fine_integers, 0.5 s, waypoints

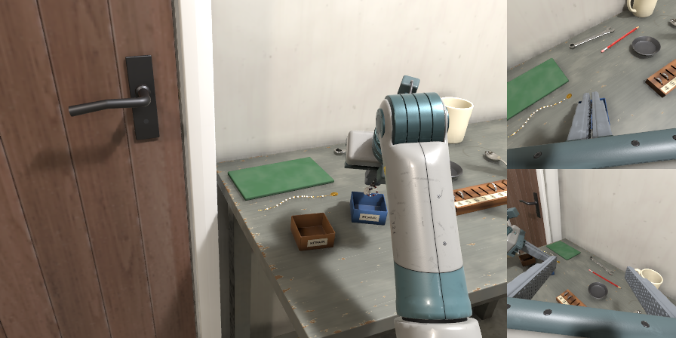R 637 -214 249, 63 70 -33, 74 -68 -4, 128. L 657 85 76, 66 -22 -72, -32 -95 0, 4. Camera 41 426 475, 85 -17 -50, -18 -98 2
63731,-21425,24872,-20480,-8611,-14238,12800,65683,8475,7623,27667,-4486,11202,414

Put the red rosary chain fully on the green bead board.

63730,-21425,30307,-20480,-8625,-14241,12800,65662,8515,13065,27664,-4490,11206,0
